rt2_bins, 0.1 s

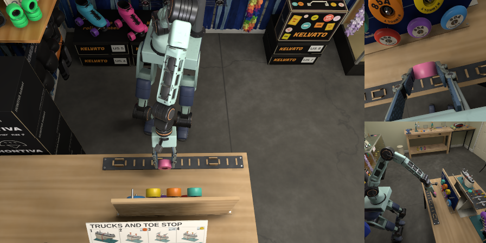R 601 105 131, 37 8 -93, 20 -98 0, 55. Base. Camera 1047 203 1400, -46 -4 -89, -17 99 4

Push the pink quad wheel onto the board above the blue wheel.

0 138 116 137 127 132 129 175 128 128 128
